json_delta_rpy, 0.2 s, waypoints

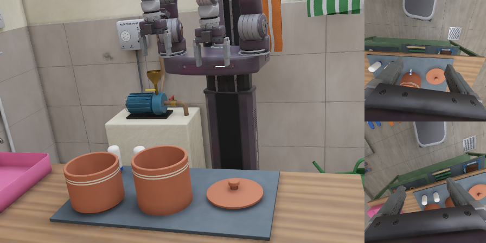R 323 -118 388, 0 0 -100, 0 100 0, 94. L 386 135 360, 0 0 -100, 0 100 0, 94. Base. Camera 1686 643 663, -84 -42 -34, -41 91 -11

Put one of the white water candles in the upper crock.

{"right": {"position": {"x": 4.2, "y": -1.4, "z": -1.5}, "rotation": {"roll": 0.1, "pitch": 0.2, "yaw": 0.0}}, "left": {"position": {"x": 4.1, "y": -1.4, "z": -1.5}, "rotation": {"roll": 0.1, "pitch": 0.2, "yaw": 0.0}}, "base": {"forward": 34.0, "left": -18.0, "turn_left": 1.1}}
